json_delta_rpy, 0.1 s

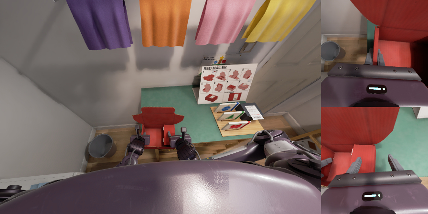R 357 -125 938, 74 2 -68, 3 -100 0, 79. L 388 90 872, 62 -6 -78, -9 -100 0, 9. Base. Head -5 56. Camera 122 -7 1588, 56 -5 -83, -9 -100 0

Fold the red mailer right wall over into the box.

{"right": {"position": {"x": 0.7, "y": 2.4, "z": -9.8}, "rotation": {"roll": 0.0, "pitch": 1.2, "yaw": -2.1}}, "left": {"grip": 0.00}}
